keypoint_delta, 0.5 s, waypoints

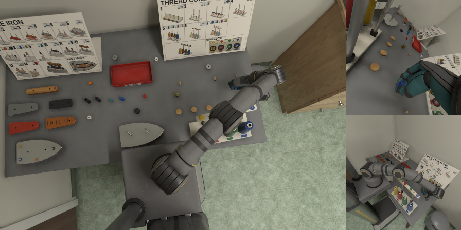R 293 1023 333, 0 100 0, -98 0 19, 8, tips 12 27 105, 17 48 105, 4 49 105. Base. Camera 1095, 0 98 20, 100 0 0

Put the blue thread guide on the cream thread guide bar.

R541401505488500493509500503t502513496i500493498m500495498 B500500500
